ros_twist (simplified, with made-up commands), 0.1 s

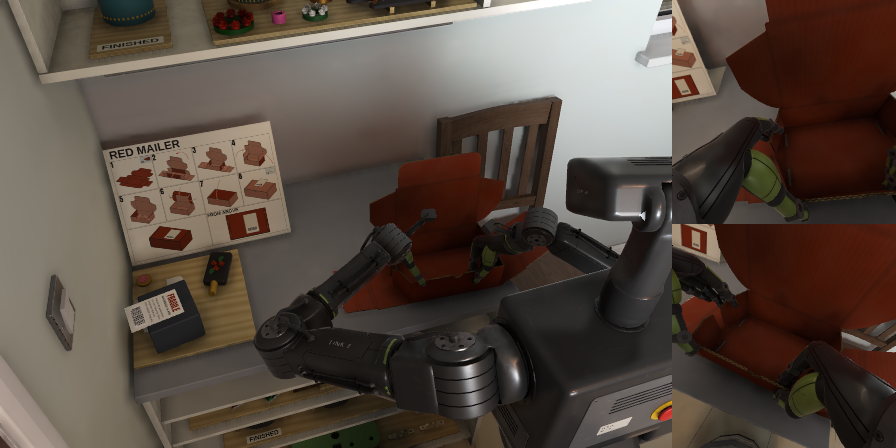R 437 -46 829, -16 38 -91, 98 -2 -18, 0, tips 16 34 123, 21 45 124, 6 47 122, -12 47 122, -27 49 109. L 491 101 851, -7 -44 -89, -97 -18 16, 96, tips 15 16 121, 23 -107 123, 3 -114 122, -13 -111 120, -28 -107 100. Base. Camera -335 487 1794, 72 -19 -66, -29 -96 -3

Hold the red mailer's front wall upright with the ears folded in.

right_twist: {linear: {x: 0.000, y: 0.000, z: 0.000}, angular: {x: 0.00, y: 0.00, z: 0.00}}
right_gripper: {position: 0.000}
right_thumb: {thumb_x: 0.000, thumb_y: 0.000, thumb_z: 0.000}
right_index: {index_x: 0.000, index_y: 0.000, index_z: 0.000}
right_middle: {middle_x: 0.000, middle_y: 0.000, middle_z: 0.000}
right_ring: {ring_x: 0.000, ring_y: 0.000, ring_z: 0.000}
right_little: {little_x: 0.000, little_y: 0.000, little_z: 0.000}
left_twist: {linear: {x: -0.004, y: -0.004, z: -0.001}, angular: {x: 0.03, y: -0.15, z: 0.01}}
left_gripper: {position: 0.096}
left_thumb: {thumb_x: 0.000, thumb_y: 0.000, thumb_z: 0.000}
left_index: {index_x: -0.005, index_y: -0.009, index_z: -0.001}
left_middle: {middle_x: 0.000, middle_y: 0.000, middle_z: 0.000}
left_ring: {ring_x: 0.000, ring_y: 0.000, ring_z: 0.000}
left_little: {little_x: 0.000, little_y: 0.000, little_z: 0.000}
cmd_vel: {linear: {x: 0.000, y: 0.000}, angular: {z: 0.00}}
